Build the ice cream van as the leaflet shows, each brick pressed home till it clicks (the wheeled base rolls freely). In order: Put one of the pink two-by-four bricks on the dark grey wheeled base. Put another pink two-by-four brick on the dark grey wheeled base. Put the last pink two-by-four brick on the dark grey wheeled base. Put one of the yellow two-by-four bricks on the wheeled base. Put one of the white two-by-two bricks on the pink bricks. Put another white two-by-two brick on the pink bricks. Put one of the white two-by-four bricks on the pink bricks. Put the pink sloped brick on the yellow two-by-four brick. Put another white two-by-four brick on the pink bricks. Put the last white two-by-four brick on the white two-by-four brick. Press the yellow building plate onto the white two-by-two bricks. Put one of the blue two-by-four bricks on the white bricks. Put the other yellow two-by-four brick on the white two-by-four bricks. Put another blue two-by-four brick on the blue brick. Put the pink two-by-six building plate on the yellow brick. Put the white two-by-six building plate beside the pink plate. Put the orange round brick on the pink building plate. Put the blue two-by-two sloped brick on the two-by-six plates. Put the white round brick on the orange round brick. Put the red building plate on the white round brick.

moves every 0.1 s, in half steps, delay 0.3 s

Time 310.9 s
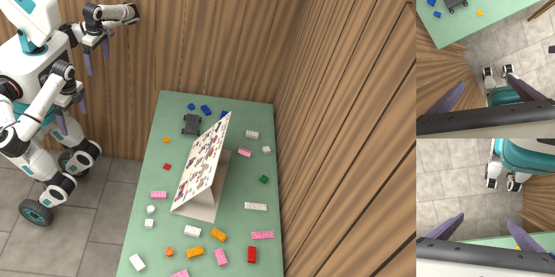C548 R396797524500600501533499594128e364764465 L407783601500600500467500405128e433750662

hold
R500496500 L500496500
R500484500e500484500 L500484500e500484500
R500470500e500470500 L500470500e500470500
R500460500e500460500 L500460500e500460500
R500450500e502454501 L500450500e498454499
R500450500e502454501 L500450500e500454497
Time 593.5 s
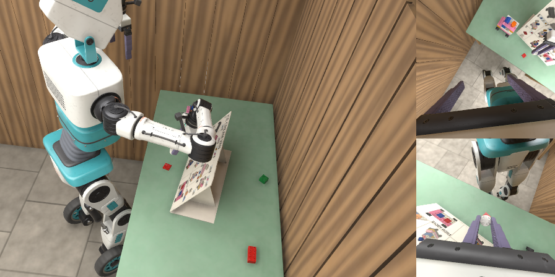C548 R498832531460591490477501597030e523750465 L434753594500600500561500421128e397720650

R535472616501518498500
R537474615501516498500
R535478611501516498500
R532492598503514497500
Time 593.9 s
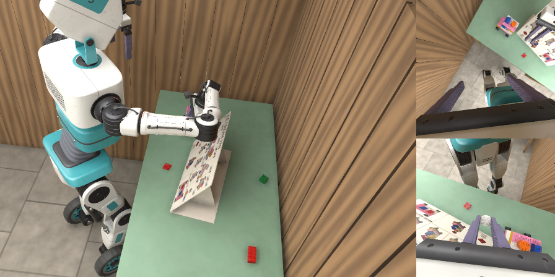C548 R506825557459591495490501599030e525748487 L434752594500600500562500421128e397720649

R526508577503512497500
R517522545501508498500
R509528518501504498500
R504522501
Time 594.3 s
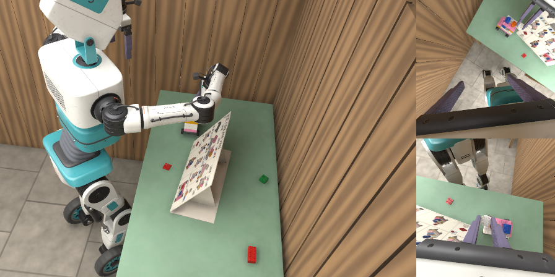C548 R513820581459591500502501600030e521748510 L433753594500600500561500421128e397720649

hold
hold
R500500500
hold
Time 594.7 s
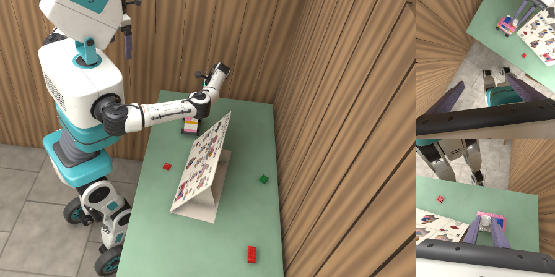C548 R515825588459591502506500600030e519751516 L434753594500600500561500421128e397720649

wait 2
R502502501500502500500
R503502500
R503504500
R500506500
R500506500
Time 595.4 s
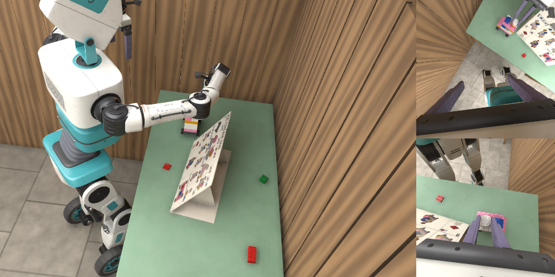C548 R516825588459591503506500600030e519751516 L433753594500600500561500421128e397720649

R500508500
hold
hold
hold
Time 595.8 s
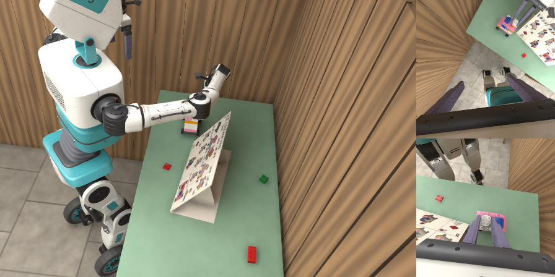C548 R516826588459591503507500600030e519752516 L433753594500600500561500421128e397720649

hold
hold
R498512499
R498518499
R498526499
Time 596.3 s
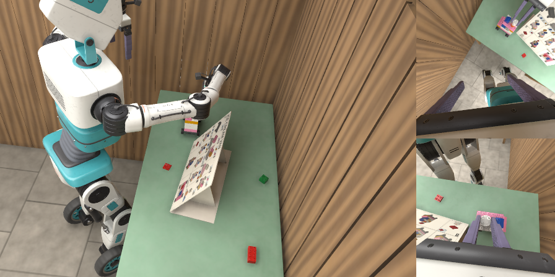C548 R516826588459591503507500600030e519752516 L433753594500600500561500421128e397720649

R498530499
hold
hold
R500516494
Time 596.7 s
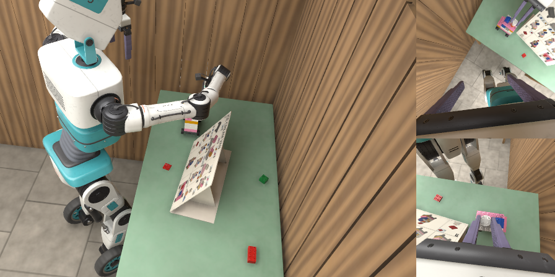C548 R516827588459591503507499600030e518753516 L433752594500600500561500421128e397720649

R500506494
hold
R498504499
hold
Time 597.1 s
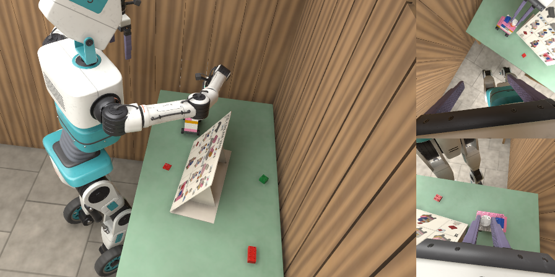C548 R516827588459591503507499600030e518753516 L433753594500600500561500421128e397720649

hold
R500504500498500499515
R498504499498500499514
hold
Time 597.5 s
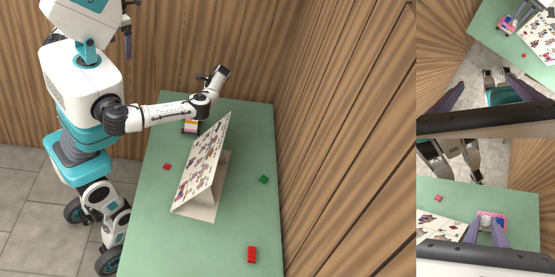C548 R516827588459591503507499600030e519753516 L433752594500600500561500421128e397720649

hold
hold
hold
hold
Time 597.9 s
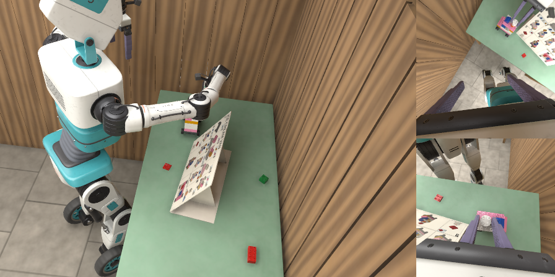C548 R516827587459591503507500600045e519753516 L433752594500600500561500421128e397720649

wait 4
R502478501e500480500
R502458494
R505462463500506494500
R508480426498512487500
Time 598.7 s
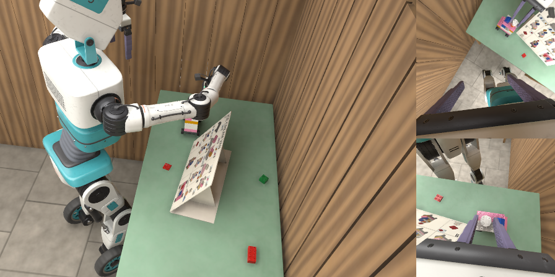C548 R516827587460591503507500600044e518753516 L433752594500600500561500421128e397720649

R500510401499514483500
R483540394499514483506
R463556395496512483500
R449558402494512482500
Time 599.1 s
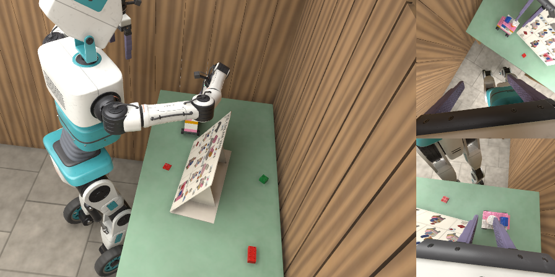C548 R517820579465594504511500599044e523746505 L433753594500600500561500421128e396720650

R442558404494514482500
R440560404496514483500e495506435
R440560407494514485500e491510448
R443560412494514485500e491520461
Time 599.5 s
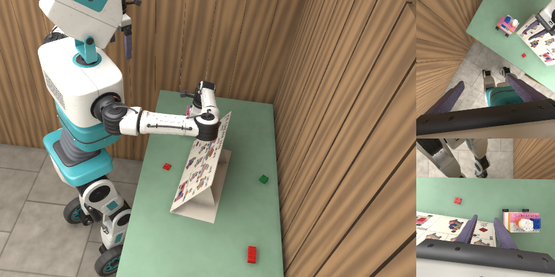C548 R510831556479598505522500598050e525745481 L434753594500600500561500421128e396720650

R453560426493512486500
R464556443495510488500
R479546466496506492500
R493534486498502496500
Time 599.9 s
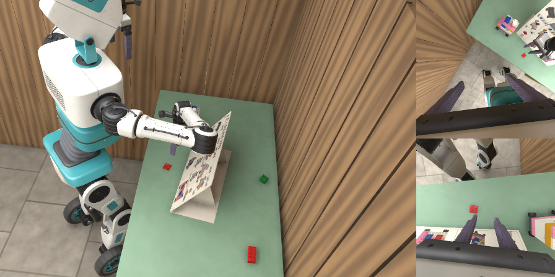C548 R497845536493600503532499595050e523748468 L433752594500600500561500421128e396720650

R498520496498502499500
hold
hold
hold
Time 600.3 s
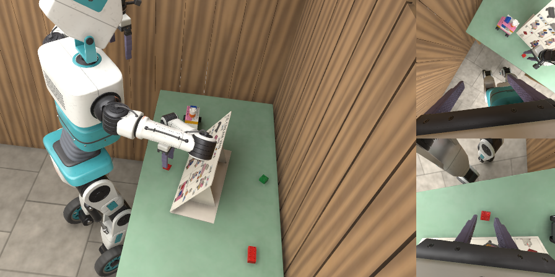C548 R492855528500600501537499593050e523754467 L433753594500600500561500421128e396719650

hold
R500512500
R499526502
R499530502
R500526500
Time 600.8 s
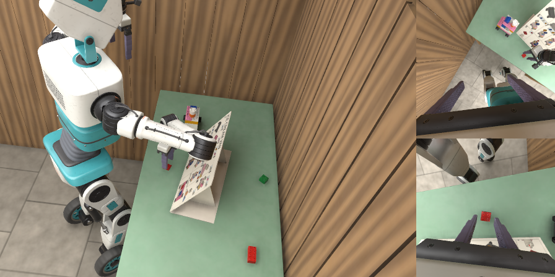C548 R492856528500600500538500593050e523754468 L433752594500600500561500421128e396719650

R500518500
R500510500
R500506500
hold
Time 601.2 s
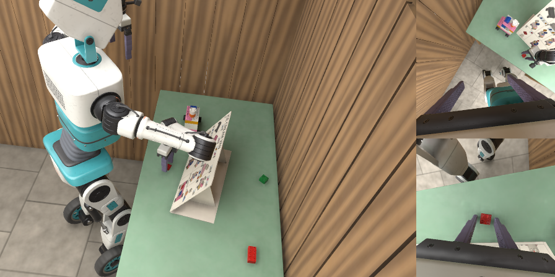C548 R492862528500600500538500593050e523758470 L433753594500600500561500421128e396719650

hold
R500500500500500500460
R500500500500500500460
R500500500500500500460
hold
R500500500500500500460
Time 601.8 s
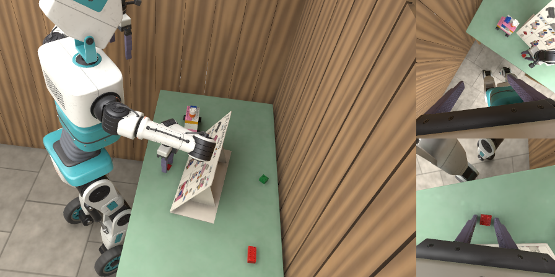C548 R492863528500600500538500593050e523758470 L433753594500600500561500421128e396719650

hold
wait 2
R500478500
R502454504500502500500e504470495
R510434522498518499500
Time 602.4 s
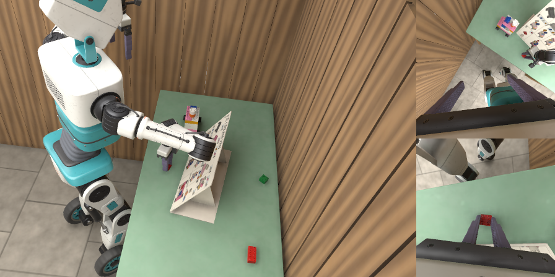C548 R492863528500600500538500593031e523758470 L433753594500600500561500421128e396719650

R519422545497538500500
R530422573499550502500
R539432593500556500500
R543438601500558500500
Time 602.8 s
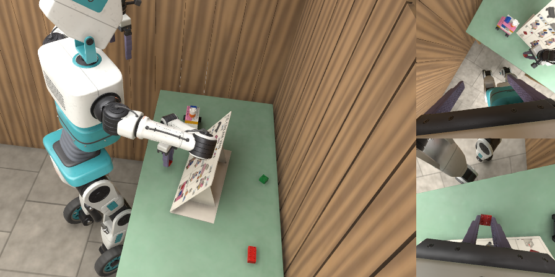C548 R493854530500600500543499590031e523753470 L433753594500600500561500421128e396720650

R541440603501558498500
R541440603501558498500e498474574
R543440601501558498500e494474579
R544440603501558498500e488476579
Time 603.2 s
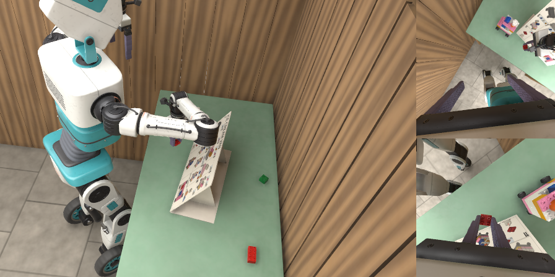C548 R501838549499600499576501565031e525748482 L433753594500600500561500421128e397720650

R542446599501556498500e483478582
R537462589501550498500
R533480575503540497500
R521506544503526497500
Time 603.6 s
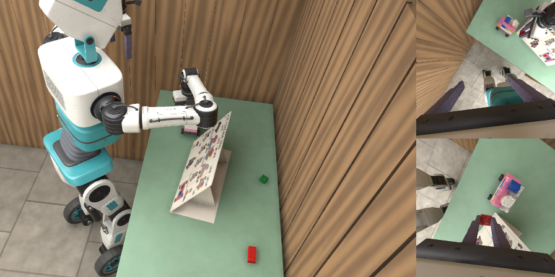C548 R510825572499600499597501525031e524742500 L433752594500600500561500421128e397720650

R509524518501514498500
R505522504501504498500
hold
hold
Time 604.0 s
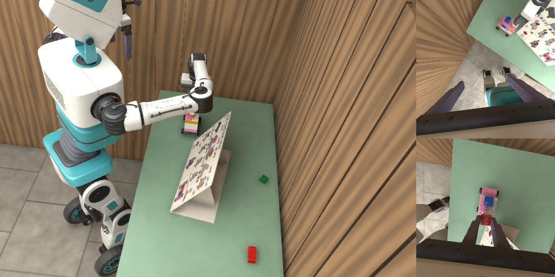C548 R516820587499600500600500494031e520742513 L433753594500600500561500421128e397720650

hold
hold
hold
hold
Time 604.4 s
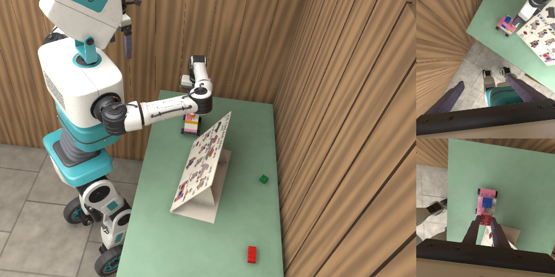C548 R517823588500600500600500492031e520743514 L433753594500600500561500421128e397720650

R498500499500498500500
R498502499500496500500
R498504499500496500500
R498506499
R500506500
R500506500
R500504500
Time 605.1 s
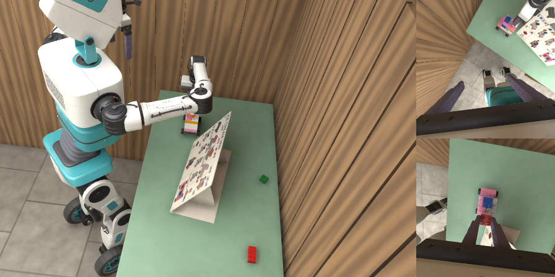C548 R517823588500600500600500494031e520743514 L433753594500600500561500421128e397720650

hold
hold
hold
hold
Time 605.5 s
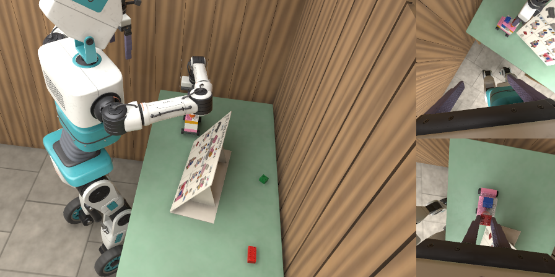C548 R517824588500600500600500494031e520744514 L433752594500600500561500421128e397720650

R500512500
R500518500
R501524498
R500530497
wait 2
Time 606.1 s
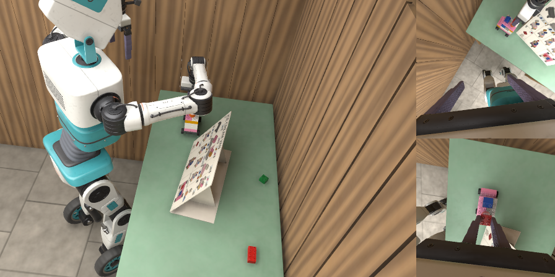C548 R517824588500600501600500494031e520744514 L433752594500600500561500421128e397720650

R500516494
R500506494
R500504497
hold
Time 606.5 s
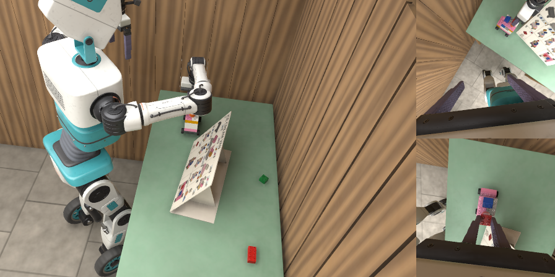C548 R517825588500600501600500494031e519744514 L433752594500600500561500421128e397720650

hold
hold
R501504498499498502514
hold
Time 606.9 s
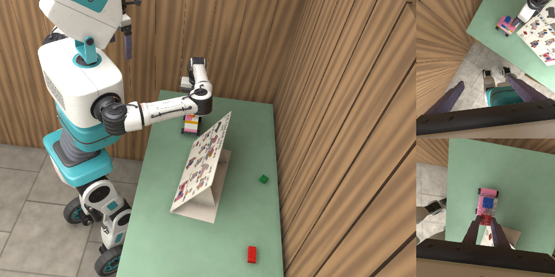C548 R517825588500600501600500494031e520744514 L433753594500600500561500421128e397720650

R500504500500500500500
hold
hold
hold
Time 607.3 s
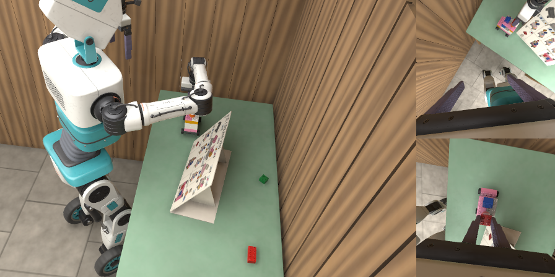C548 R517825588500600500600500494031e520744514 L433752594500600500561500421128e397720650

hold
hold
R500484500
R498464496
R487450478
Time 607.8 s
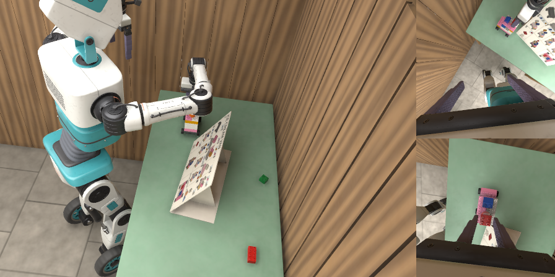C548 R517825588500600500600500494045e520744514 L433752594500600500561500421128e397720650

R474448457
R459454440
R453462429
R458472435
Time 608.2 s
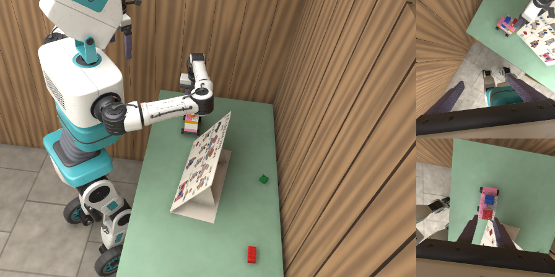C548 R515817584500600501600500494045e520741511 L433753594500600500561500421128e397720650

R466480447
R475488461
R485492474
R492496488
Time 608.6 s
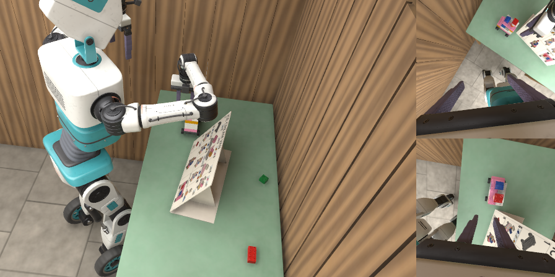C548 R505809571501600501600499494045e523736498 L433752594500600500561500421128e396720650

hold
hold
hold
hold
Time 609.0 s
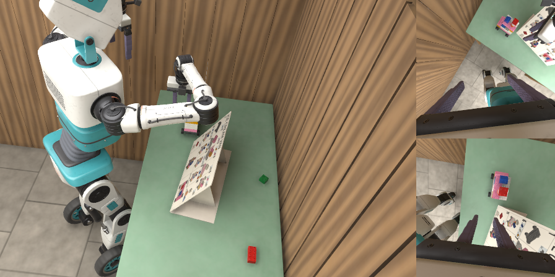C548 R502808566500600501600500494045e524735494 L433752594500600500561500421128e396720650

hold
hold
hold
hold
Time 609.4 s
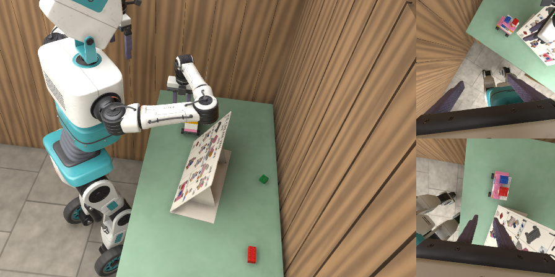C548 R502808566500600500600500494045e524735494 L433752594500600500561500421128e397720650

hold
hold
hold
hold
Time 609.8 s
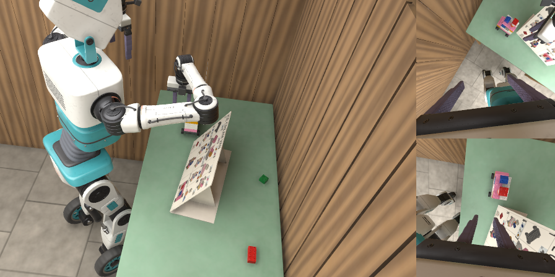C548 R502808566500600500600500494045e524735494 L433752594500600500561500421128e397720650

done
